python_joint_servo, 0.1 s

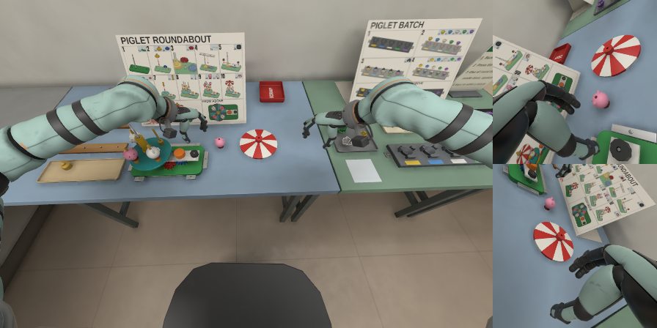R joints 61 73 -48 114 96 -65 27, 514 -196 121, 0 0 -100, 70 71 0, 51, tips 13 8 105, 20 71 105, 5 71 106. L joints 65 64 -51 109 86 -70 43, 544 167 108, -1 1 -100, -81 59 1, 51, tips 13 -8 105, 20 -71 105, 5 -71 105. Torso joints 191. Base. Head 1 46. Camera 171 1 516, 54 1 -84, 2 -100 0
right.servo_j([1.066, 1.269, -0.832, 1.988, 1.680, -1.138, 0.467])
right.gripper.move(0.051)
right.move_thumb(0.013, 0.008, 0.105)
right.move_index(0.020, 0.071, 0.105)
right.move_middle(0.005, 0.071, 0.106)
left.servo_j([1.127, 1.114, -0.883, 1.909, 1.496, -1.230, 0.751])
left.gripper.move(0.051)
left.move_thumb(0.013, -0.008, 0.105)
left.move_index(0.020, -0.071, 0.105)
left.move_middle(0.005, -0.071, 0.105)
torso.move(0.191)
base.move(0.000, 0.000, 0.000)
head.move(0.017, 0.803)

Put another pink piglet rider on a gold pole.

right.servo_j([1.066, 1.269, -0.832, 1.988, 1.681, -1.137, 0.466])
right.gripper.move(0.050)
right.move_thumb(0.012, 0.008, 0.105)
right.move_index(0.020, 0.070, 0.105)
left.servo_j([1.152, 1.026, -0.894, 1.797, 1.571, -1.200, 0.520])
left.move_index(0.020, -0.070, 0.105)
